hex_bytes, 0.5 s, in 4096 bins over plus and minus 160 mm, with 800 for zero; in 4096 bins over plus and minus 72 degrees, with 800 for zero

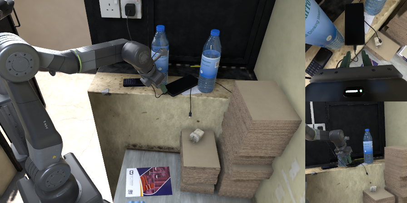R 31 584 792, 38 87 32, 64 0 -77, 34. Camera 1013, 0 64 77, 100 1 0

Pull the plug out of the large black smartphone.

8797E098E7FF7FC800DB5
